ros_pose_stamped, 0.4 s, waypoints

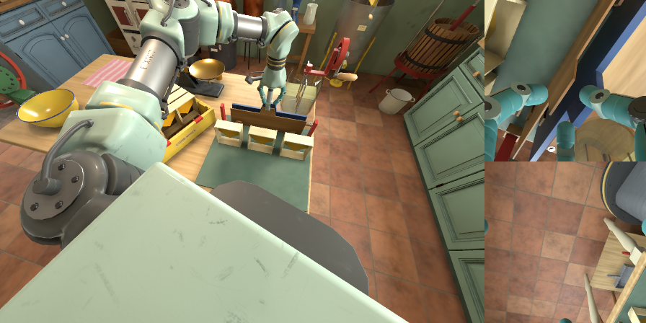R 290 -460 1137, 0 0 -100, 0 100 0, 142, tips 0 -82 147, 71 41 147, -71 41 147. L 595 231 957, 0 0 -100, 21 98 0, 36, tips 0 24 147, 23 -13 147, -24 -13 147. Base. Head 32 59. Camera 82 35 1401, 43 27 -86, 53 -85 0
right_pose: {position: {x: 0.2905, y: -0.4605, z: 1.1368}, orientation: {x: 0.000, y: 1.000, z: 0.002, w: 0.000}}
right_gripper: {position: 0.1421}
right_thumb: {thumb_x: 0.0000, thumb_y: -0.0819, thumb_z: 0.1467}
right_index: {index_x: 0.0707, index_y: 0.0408, index_z: 0.1467}
right_middle: {middle_x: -0.0707, middle_y: 0.0408, middle_z: 0.1467}
left_pose: {position: {x: 0.5951, y: 0.2313, z: 0.9575}, orientation: {x: -0.104, y: -0.995, z: 0.001, w: 0.002}}
left_gripper: {position: 0.0357}
left_thumb: {thumb_x: 0.0000, thumb_y: 0.0237, thumb_z: 0.1470}
left_index: {index_x: 0.0232, index_y: -0.0135, index_z: 0.1467}
left_middle: {middle_x: -0.0237, middle_y: -0.0132, middle_z: 0.1467}
base: {forward: 0.0000, left: 0.0000, turn_left: 0.000}
head: {pan: 0.564, tilt: 1.033}

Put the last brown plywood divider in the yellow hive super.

right_pose: {position: {x: 0.2905, y: -0.4606, z: 1.1367}, orientation: {x: 0.000, y: 1.000, z: 0.002, w: 0.000}}
right_thumb: {thumb_x: 0.0000, thumb_y: -0.0818, thumb_z: 0.1467}
right_middle: {middle_x: -0.0707, middle_y: 0.0408, middle_z: 0.1468}
left_pose: {position: {x: 0.5946, y: 0.2309, z: 0.9336}, orientation: {x: -0.104, y: -0.995, z: 0.000, w: 0.001}}
left_gripper: {position: 0.0217}
left_thumb: {thumb_x: 0.0000, thumb_y: 0.0170, thumb_z: 0.1454}
left_index: {index_x: 0.0159, index_y: -0.0092, index_z: 0.1453}
left_middle: {middle_x: -0.0167, middle_y: -0.0095, middle_z: 0.1452}
base: {forward: 0.0000, left: -0.0002, turn_left: 0.000}
head: {pan: 0.562, tilt: 1.033}
